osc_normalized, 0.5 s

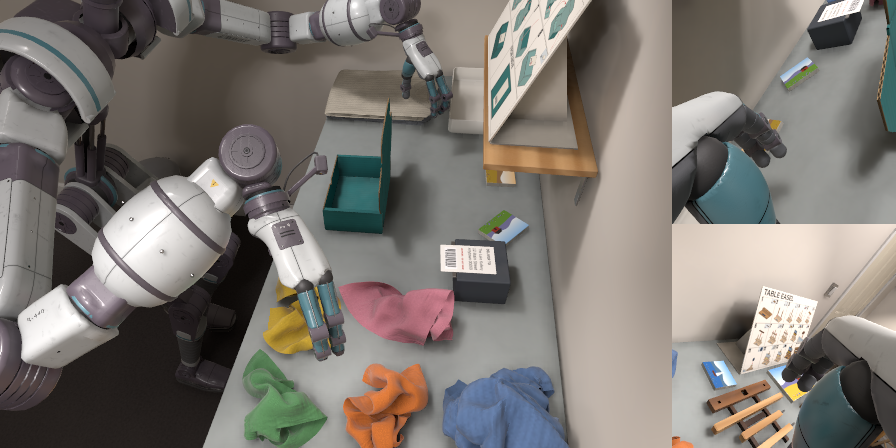R 640 -484 1105, 15 -24 -96, 53 -80 29, 96, tips 21 0 153, 30 116 155, 6 116 154. L 718 350 953, -1 0 -100, -77 64 1, 96, tips 21 1 153, 30 -116 154, 6 -116 154. Base. Camera 795 -880 1728, -19 68 -71, 98 21 -7

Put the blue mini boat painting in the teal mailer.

[0.000, 0.000, 0.000, 0.000, 0.000, 0.000, -0.61, 0.000, 0.000, 0.000, 0.000, 0.000, 0.000, 0.000, 0.000, 0.000, 0.000, -0.003, 0.001, 0.000, 0.000, 0.000, -0.61, 0.000, 0.000, 0.000, 0.000, 0.000, 0.000, 0.000, 0.000, 0.000, 0.129, -0.046, 0.000]
